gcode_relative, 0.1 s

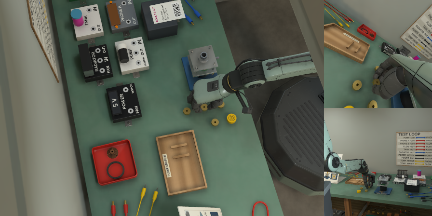R 594 -228 26, 0 0 -100, 84 -55 0, 16, tips 19 38 148, 31 72 150, 8 73 149, -13 51 68. Base. Camera 1046 186 1591, -20 -29 -94, -84 54 1

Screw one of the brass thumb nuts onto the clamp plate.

G91 G1 X-0.8 Y0.4 Z4.6 A0.0 B0.0 C0.0 S0.9
